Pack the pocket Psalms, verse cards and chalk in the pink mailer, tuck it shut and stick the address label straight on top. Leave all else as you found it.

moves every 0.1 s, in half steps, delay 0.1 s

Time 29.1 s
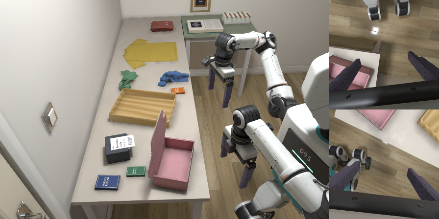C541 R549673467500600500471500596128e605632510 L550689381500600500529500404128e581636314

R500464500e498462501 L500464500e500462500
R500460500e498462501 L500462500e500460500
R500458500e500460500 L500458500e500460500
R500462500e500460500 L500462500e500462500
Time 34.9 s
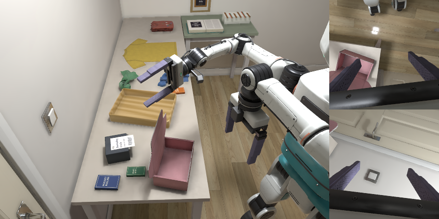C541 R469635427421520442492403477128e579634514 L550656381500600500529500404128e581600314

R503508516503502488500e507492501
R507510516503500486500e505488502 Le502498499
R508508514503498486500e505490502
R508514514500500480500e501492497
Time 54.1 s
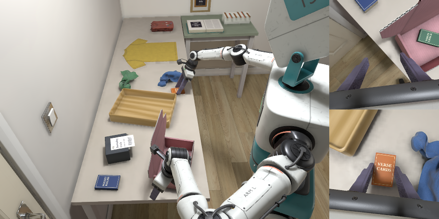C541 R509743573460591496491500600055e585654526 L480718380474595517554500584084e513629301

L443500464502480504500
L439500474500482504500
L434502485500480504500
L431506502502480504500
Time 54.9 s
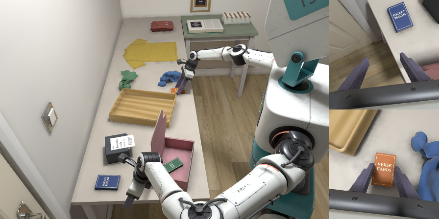C541 R509743573460591496491500600055e585654526 L450720377465593509526500596084e507630309

L442512552502486504500
L441516565500484504500
L440518577500484504500
L444520581502486504500e469518603
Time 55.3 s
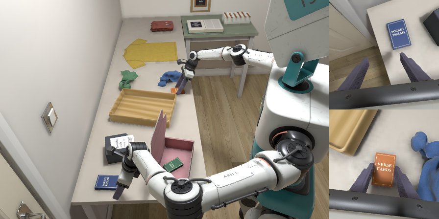C541 R509743573460591496491500600055e585654526 L439723389462592506516500599084e500632321

L451518578502488504500e477516597
L462514563500490504500
L475510542500494504500
L486504519
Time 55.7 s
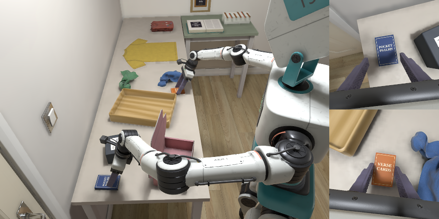C541 R509743573460591496491500600055e585654526 L429727404460592503507500600084e495636343

L496500506501498502500
hold
hold
L499500498
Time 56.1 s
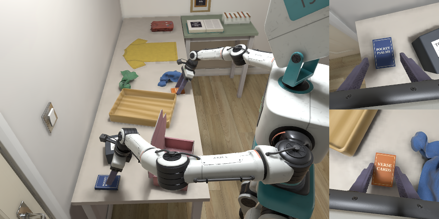C541 R509743573460591496491500600055e585654526 L428727406459591502506500600084e495638346

hold
L499500498
L498500496
hold
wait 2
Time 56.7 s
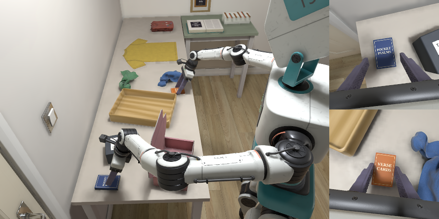C541 R509743573460591496490500600055e585654526 L428727405459591503506500600084e495638346

R500476500
R500450496
R500436485
R499438468500502500500
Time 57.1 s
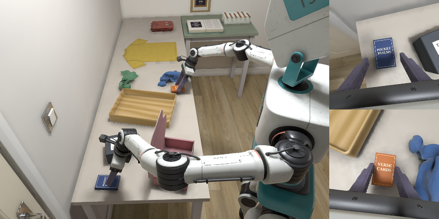C541 R509736572460591496491500600055e589650529 L428727405459591503506500600084e495638346

R500448454e545438522
R503458442498502501500
R505468437
R505474437
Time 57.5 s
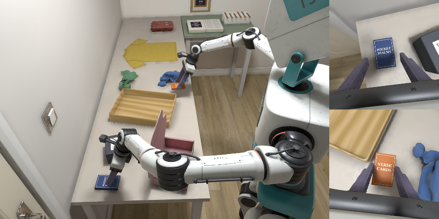C541 R509726562459591497493500600055e599637534 L428727405459591503506500600084e495638346

R504478429
R504480420500502500500e528478505
R507482421e524488505
R507486425e517496504
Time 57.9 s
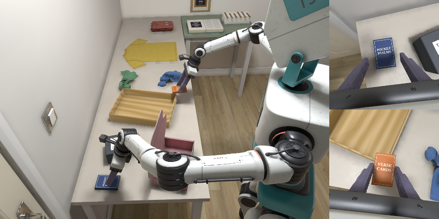C541 R510720544459591498494499600055e607630536 L428727405459591503506500600084e495638346

R503490427497500499500e507496501
R501492423
R502490414
R500490410
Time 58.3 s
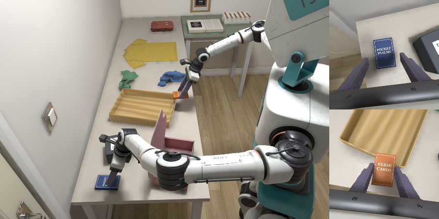C541 R511718529459591498494500600055e608629536 L428727405459591502506500600084e495638346

R500494421
R498496431
R496498421498502501500e470486491
R493498405
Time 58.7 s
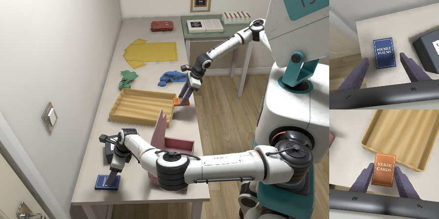C541 R511717512459591498494500600055e605627535 L428727405459591502506500600084e495638346

R489498396
R488500394
R488500394e430494470
R486498393e424490461
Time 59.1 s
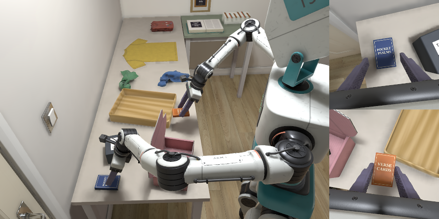C541 R508717488459591498495500600055e593625531 L428727405459591502506500600084e495638346

R483498392
R482502394
R480502395
R478502394497502499500e423506433
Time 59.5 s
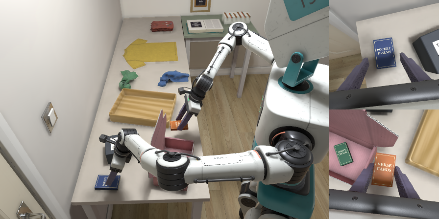C541 R505717465459591498495500600055e576624522 L428727405459591502506500600084e495638346

R476502395e427504427
R474500396
R477502399
R478502405
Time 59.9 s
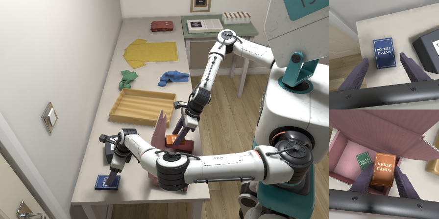C541 R499717441460592498496500600055e560626506 L428727405459591502506500600084e495638346

R482500425e463504435
R488502448e475504452
R493500475
R499500492
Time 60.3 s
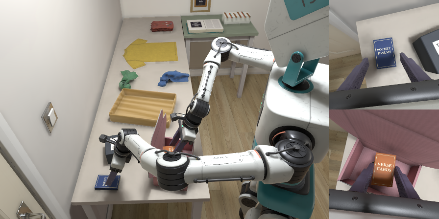C541 R496718426460592498496500600055e551628492 L428727405459591503506500600084e495637346

hold
hold
R503518501
R504540500
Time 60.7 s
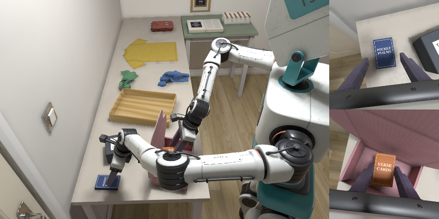C541 R496719426460591498496501600055e551629492 L428727405459591502506500600084e495637346

R504556498
R502560499
R500554500e494528487
R501546502
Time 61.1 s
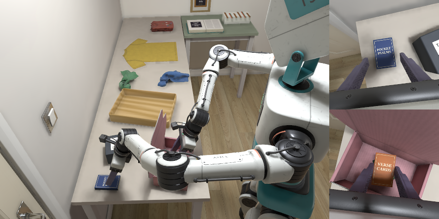C541 R496730426460592498496501600055e550636490 L428727405459591502506500600084e495637346

R500534500
R500522500
R500518500
R500518500502502499511
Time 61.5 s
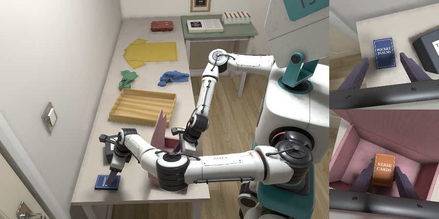C541 R496737426460591498496501600055e550640489 L428727405459591503506500600084e495638346

hold
R500502500501500502500
hold
hold
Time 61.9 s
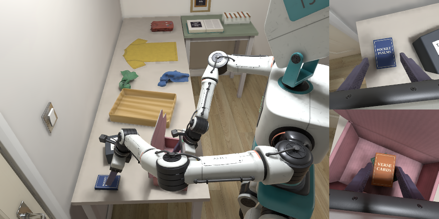C541 R496739426459591499496500600066e549642488 L428727405459591503506500600084e495638346

hold
R500476500 L492518501
R500450500 L484538503
R502430504e505452515 L479546503
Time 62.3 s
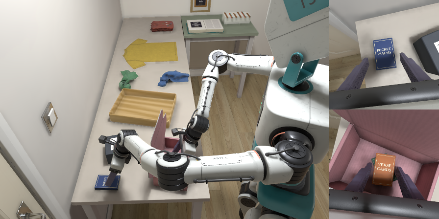C541 R496735426459591499497500600066e549641488 L427730405459591502506500600084e495639347

R504420505499500498500e508444518 L479544503
R512426519499500494500e513448525 L483538501
R523440533500500491500e522452534 L485534500500500500496
R528454544500500491500e527460543 L486526502
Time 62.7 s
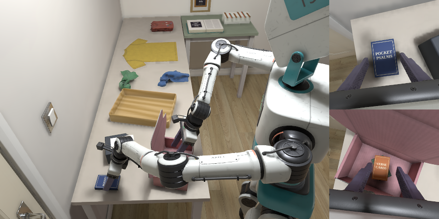C541 R499718430462593499497500600066e553627495 L422740406460591503506500600084e496647354

R532466549501500488500e527476543 L491524500
R535468550501500487500e530478544 L494512501501500502496
R537468554501500487500e534478544
R537468554501500488500e539476544 L500500500500500500496
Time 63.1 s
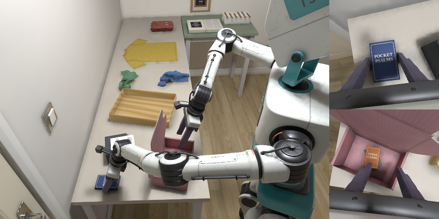C541 R506711440470595499497500600066e558623503 L421743406459591503506500600076e496650356

R537470554501500488500e540478541
R537468554501500488500e542478541 L500498500500500500496
R537466556500500489500e545480539
R537468554500500491500 L499500498500500500496
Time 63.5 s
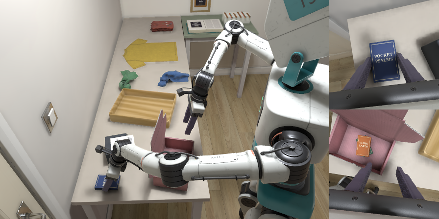C541 R514704452477597499496500600066e567618512 L421743406460591503506500600069e496650356

R537468554502500490500
R537468554502500490500
R537468554500500491500 L500500500
R535466555501500493500
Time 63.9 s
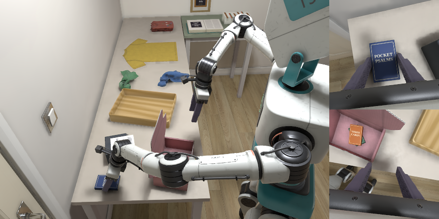C541 R522696464484599499496500600066e578615521 L421743406459591503506500600068e496650356

R535466555501500493500
R539464559501502493500e556488523
R542462562500502491500e563490525
R538466557501500493500e557496521
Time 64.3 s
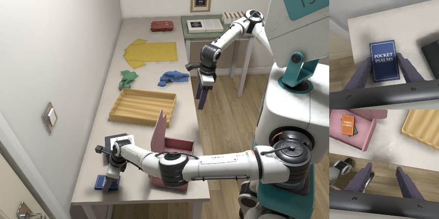C541 R531688477489599500497500600066e591613528 L421743406459591503506500600068e496650356

R533470551502500495500
R538464557501500493500
R544456570501500493500
R549454577501500493500
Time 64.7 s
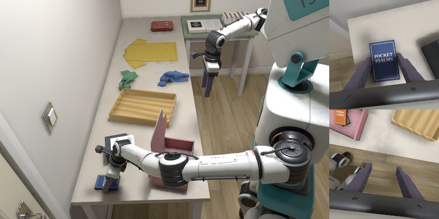C541 R539680490493600500496500600066e604613532 L421743406459591503506500600068e496650356

R552452578501500493500
R549452577501500493500e560504507
R546456571501500493500
R537466556
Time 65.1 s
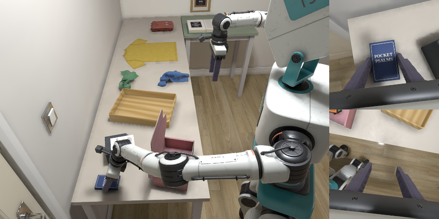C541 R550670507498600499496500600066e619615535 L421743406460591503506500600068e496650356

R526476539500502496500
R511486521
hold
hold
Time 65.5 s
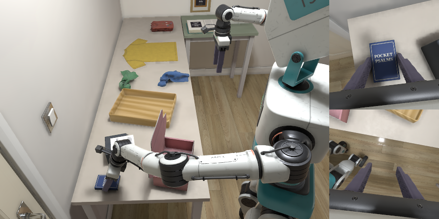C541 R555665514500600499497501600066e625617535 L421743406460591503506500600068e496650356

R500502500502500499500
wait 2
L501500502
hold
L499500503
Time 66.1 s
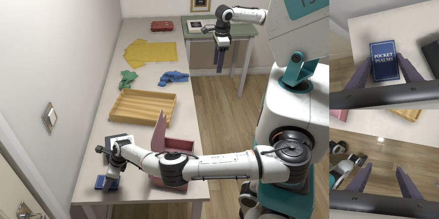C541 R555665514500600500497500600066e625617535 L421743406460591503506500600068e496650356

hold
hold
hold
L503476501
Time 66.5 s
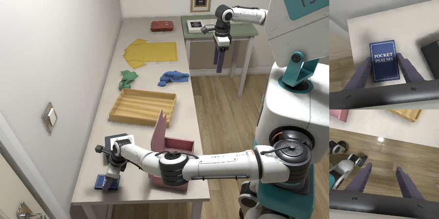C541 R555665514500600500497500600066e625617535 L420743406460591503506500600068e496650356

L505448502
L518424505
L533414512
L547410517
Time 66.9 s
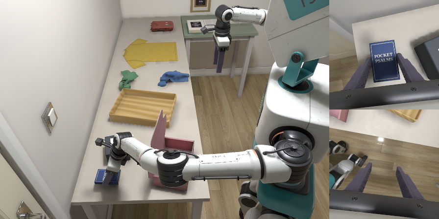C541 R555665514500600500497500600066e625617535 L423731407459591503506500600068e495643352

L557410521500502500500
L560410522
L558410523e505442487
L559410525
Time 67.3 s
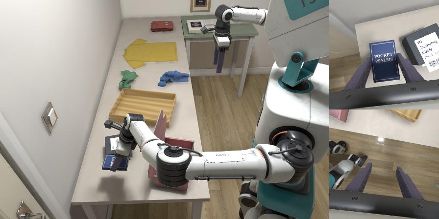C541 R555665514500600500497500600066e625617535 L436711412459591503507500600068e495630345

L560410526499500498500
L559408529499502498500
L557410530
L559412531
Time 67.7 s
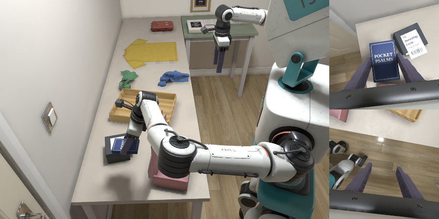C541 R555665514500600500497500600066e625617535 L448691417459591504508500600068e497619344

L560412533
L560412533500502500500e516448521
L562414532
L562416532
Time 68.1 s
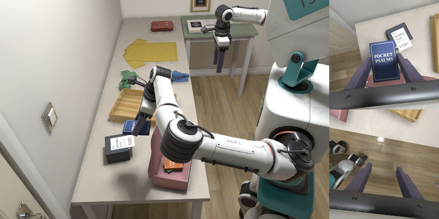C541 R555665514500600500497500600066e625617535 L462672424459591504509500600068e500608347

L563418534499502498500
L565420535
L567426534500504500500
L561442530
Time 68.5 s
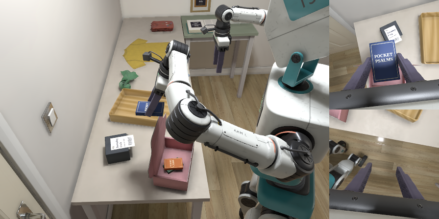C541 R555665514500600500497500600066e625617535 L476654432460591504510500599068e504599353

L554460524500502500500
L557488521500504500500
L561514519500506500500
L551536511
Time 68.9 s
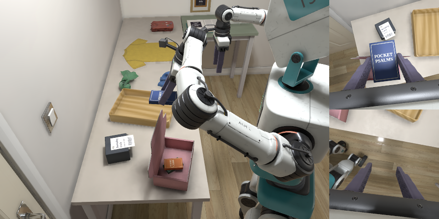C541 R555665514500600500497500600066e625617535 L489648437459591505513500599068e508593359

L536552502501504497500e496506502
L524572496501504497500e489516496
L519588489500504500500
L513600485500504500500
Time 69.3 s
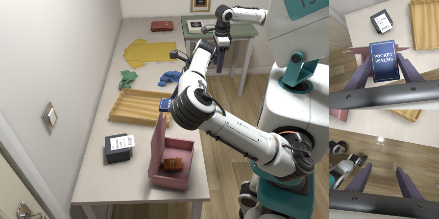C541 R555665514500600500497500600066e625617535 L497664437459591507517500599068e506596360

L505604482500504500500
L499606478500504500500
L497606477500504500500
L497606477
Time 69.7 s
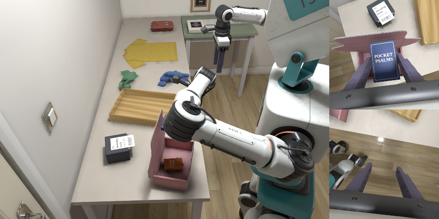C541 R555665514500600500497500600066e625617535 L498685433460591508519500598068e502604359

L495604478499502498500e482548499
L496602480500504500500e486546502
L498596481500504500500
L499576483
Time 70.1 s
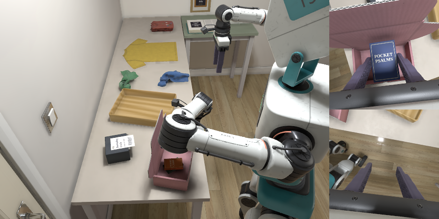C541 R555665514500600500497500600066e625617535 L497711428460591509522500598068e497618359

L497552488
L499526494
hold
hold
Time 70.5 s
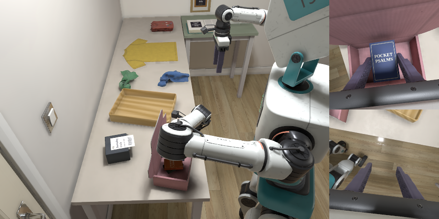C541 R555665514500600500497500600066e625617535 L497718426460591509522500598068e496623359

hold
L498520501
L497544499
L499558498e497532514
L502556499e499530513
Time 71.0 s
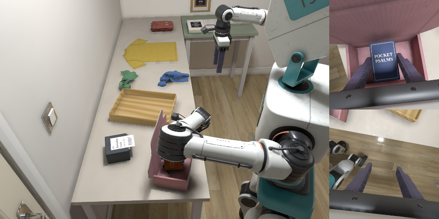C541 R555665514500600500497500600066e625617535 L496725426460591509522500598068e496628361

Re502498499 L500542500e500526511
L500528500
L500520500
L502520499500500500511
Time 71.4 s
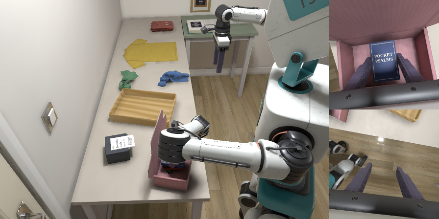C541 R555665514500600500497500600066e625616535 L496733426460591509522500598068e496633363

R500500500 L501510502
L500504500
hold
hold
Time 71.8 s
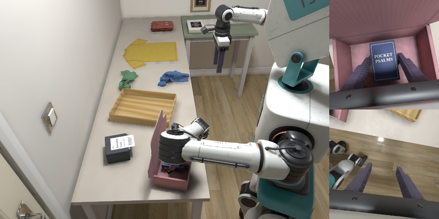C541 R555665514500600500497500600066e625616535 L496735426460591509522500598079e496634363

hold
L500476500
L500452500
L502434499e501454488
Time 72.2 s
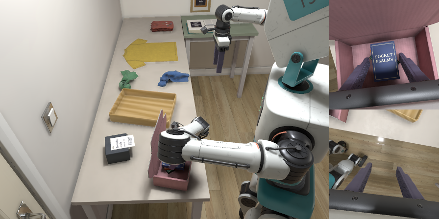C541 R555665514500600500497500600066e625616535 L496732426460591509522500598079e496632362

L500428500e503450488
L500436500e504458485
L502454499e503470488
L500474500
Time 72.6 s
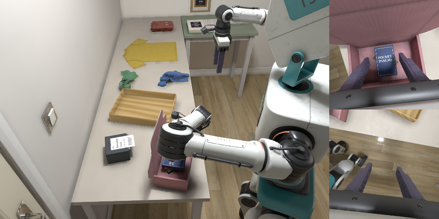C541 R555665514500600500497500600066e625616535 L497718426460591509522500598079e496623359

hold
hold
hold
B497500505
B491500519
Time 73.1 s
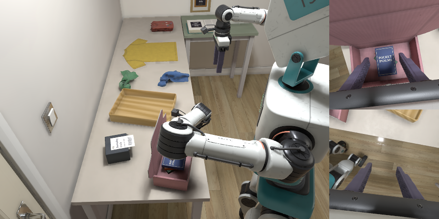C541 R555665514500600500497500600066e625616535 L496716426460591509522500598079e496621358

B483499537
R500498496 B476499550
R498498496500498500500 B474499554
B477499548
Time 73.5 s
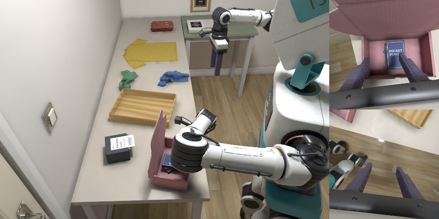C541 R550665505500600500487500599066e617616534 L501716413460591505512500599079e507621345

B484499535
R500502504 B493500516
R502502504
hold
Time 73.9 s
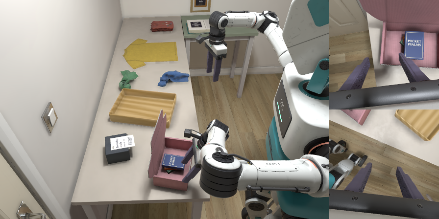C541 R546665495500600500475500597066e609616531 L507716398459591501501500600079e521621331

hold
hold
hold
hold
R481510495498490505478 L493492499498512496465
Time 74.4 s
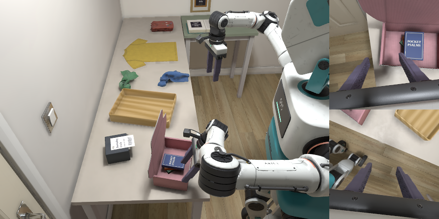C541 R546665496500600500476500597066e610616531 L507716398459591501501500600079e520621332

R459520487497478512500 L483482496497524493500
R444530481494470516500 L473474494495536489500
R434534479491466519500 L469468494494546485500
R439530481491468519500 L468464492493550484500
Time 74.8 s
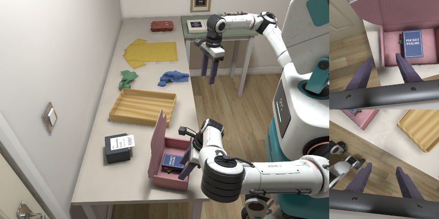C541 R539669494493600496462501592056e608618531 L503712398464593505518502598052e522618326

R450524485492472517500 L467462490493552484500
R451526482492472517500 L467464490493554484500
R445528480489470516500 L467464490491554484500
R445528480489470514500 L467466490489552485500
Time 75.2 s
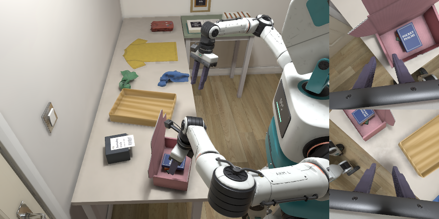C541 R525677489482597485439500579044e604621531 L495703395482598511559502581044e524616318

R449524483489474514500e483506496 L467468490488550488500
R453524481489474514500 L472474490490544491500
R454524481488474512500 L477478493490538493500
R452524480485472511500 L477480493489536494500
